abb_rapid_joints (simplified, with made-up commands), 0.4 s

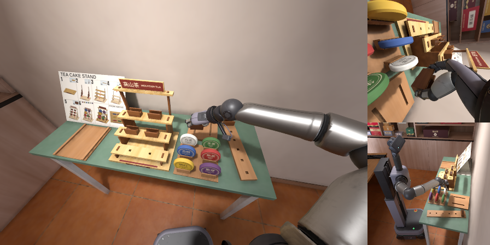R joints 135 56 46 115 -70 -31 -44, 513 -105 152, 50 -8 -86, 15 99 0, 54, tips 12 8 104, 20 74 105, 5 75 105, -9 36 47. Torso joints 683. Base. Head -5 45. Camera 132 -9 559, 70 -6 -71, -9 -100 0
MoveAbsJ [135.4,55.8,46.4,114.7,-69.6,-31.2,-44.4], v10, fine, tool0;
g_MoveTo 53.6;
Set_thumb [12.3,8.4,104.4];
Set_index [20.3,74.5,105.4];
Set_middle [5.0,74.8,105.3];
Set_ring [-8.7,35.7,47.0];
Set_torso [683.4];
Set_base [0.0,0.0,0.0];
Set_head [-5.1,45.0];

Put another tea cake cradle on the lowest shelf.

MoveAbsJ [143.0,36.0,44.2,125.2,-95.8,-22.6,4.7], v300, fine, tool0;
g_MoveTo 39.1;
Set_thumb [16.3,46.8,93.3];
Set_index [18.9,52.7,103.3];
Set_middle [4.3,54.0,101.2];
Set_ring [-8.6,35.3,47.8];
Set_base [-0.1,0.0,0.0];
